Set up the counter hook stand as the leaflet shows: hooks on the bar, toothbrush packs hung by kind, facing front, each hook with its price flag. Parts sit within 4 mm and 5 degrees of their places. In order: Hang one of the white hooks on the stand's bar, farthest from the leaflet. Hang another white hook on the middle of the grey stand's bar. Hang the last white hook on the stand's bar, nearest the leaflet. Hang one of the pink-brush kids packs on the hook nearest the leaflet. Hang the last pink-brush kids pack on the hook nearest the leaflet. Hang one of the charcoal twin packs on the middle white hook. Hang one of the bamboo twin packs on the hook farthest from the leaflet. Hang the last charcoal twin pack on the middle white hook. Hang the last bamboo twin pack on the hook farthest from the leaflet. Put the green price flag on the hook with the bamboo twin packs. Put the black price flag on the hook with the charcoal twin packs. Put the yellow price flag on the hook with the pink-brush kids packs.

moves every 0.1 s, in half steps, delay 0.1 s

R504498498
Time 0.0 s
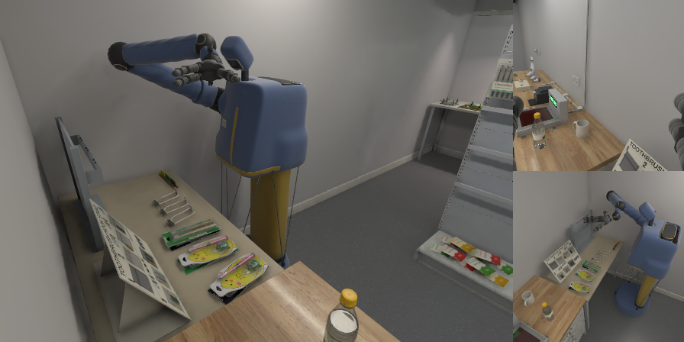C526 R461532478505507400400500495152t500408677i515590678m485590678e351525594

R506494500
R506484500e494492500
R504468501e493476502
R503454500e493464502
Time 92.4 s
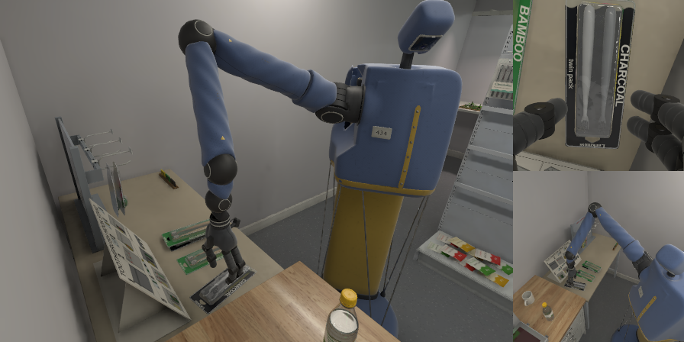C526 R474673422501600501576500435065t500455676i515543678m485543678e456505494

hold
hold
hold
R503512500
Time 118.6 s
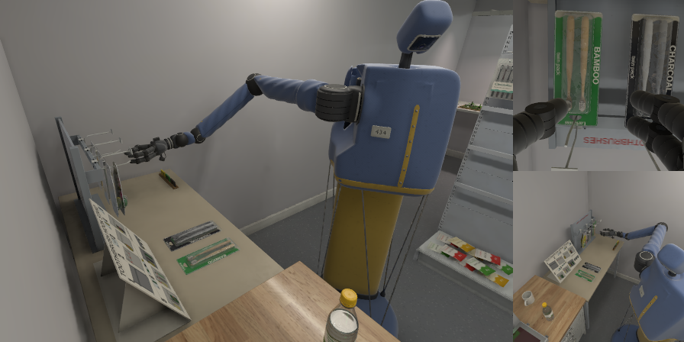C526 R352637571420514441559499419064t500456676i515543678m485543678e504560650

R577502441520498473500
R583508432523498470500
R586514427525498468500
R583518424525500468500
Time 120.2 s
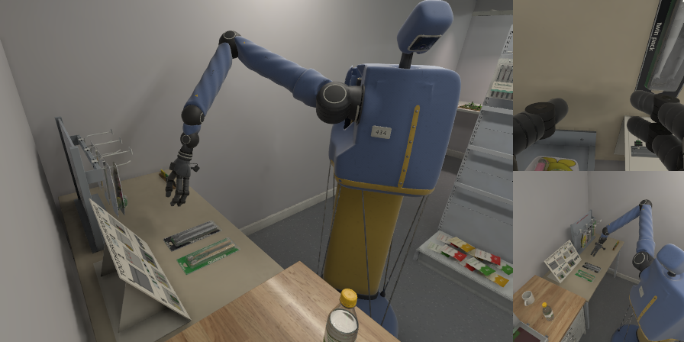C526 R413660512469592478560501420064t500456676i515543678m485543678e474510609

R557536422522500471500e421576417
R552534431519500474500
R543528439516500480500
R538524448514500483500
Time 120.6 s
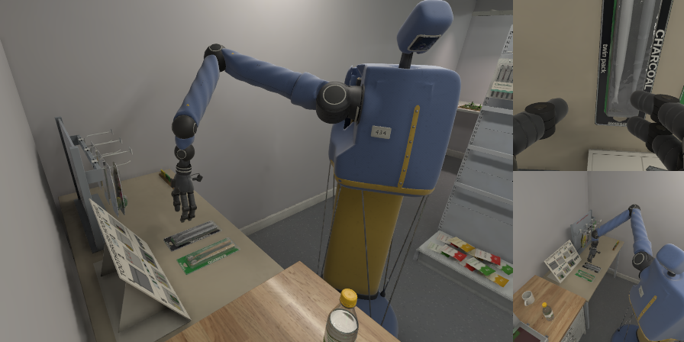C526 R427669496491599493560500420064t500456676i515543678m485543678e459524593

R530518459511500486500
R520512473507500490500
R512504487503500494500
hold
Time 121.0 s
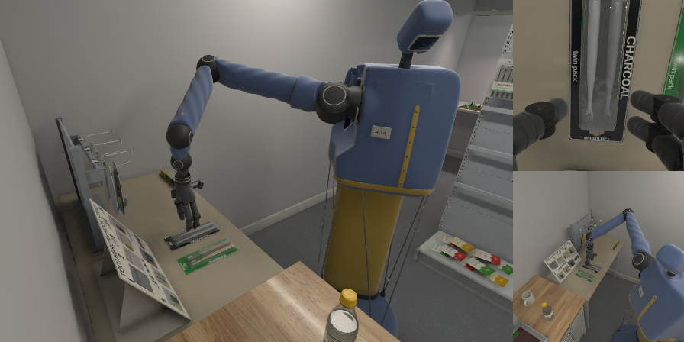C526 R432673488499600500560500420064t500456676i515543678m485543678e452535583

hold
R503496500
hold
hold
R501498501
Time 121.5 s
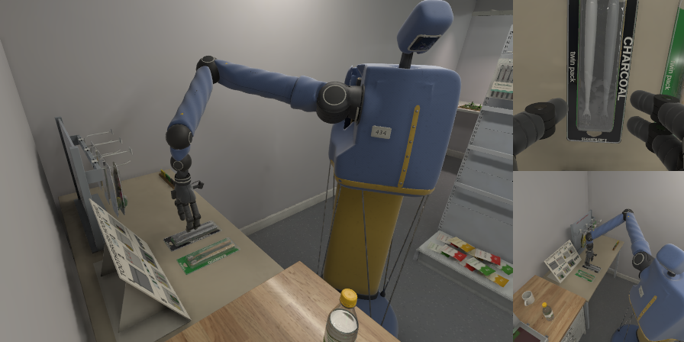C526 R433673488500600500560500420064t500456676i515543678m485543678e451536582

R502498504
hold
hold
hold
R501512499
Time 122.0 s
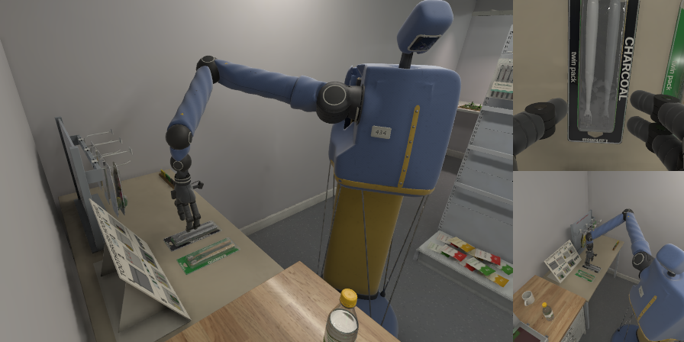C526 R432673488500600500560500420064t500456676i515543678m485543678e451535582

R500528497501500501500
R500538497
R500540500
R501534501500502500500
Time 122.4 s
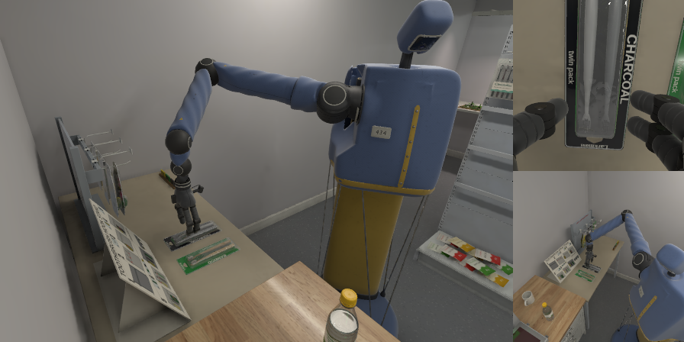C526 R432679488500600500560500420064t500456676i515543678m485543678e450539580

R503528500
R503520500
R501512501
R501504501
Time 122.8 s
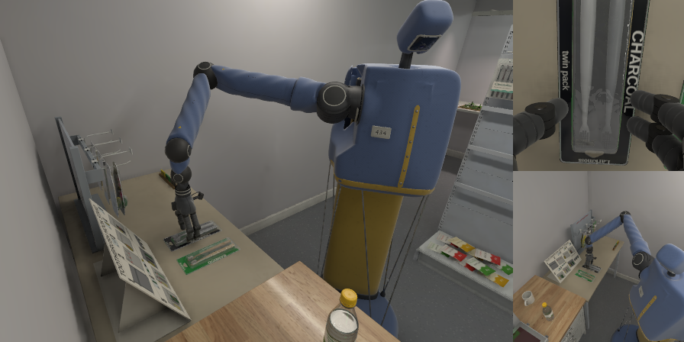C526 R432685488500600500560500420064t500456676i515543678m485543678e449542578

hold
hold
hold
Rt500508500i500492500m500492500
Rt500512500i500488500m500488500
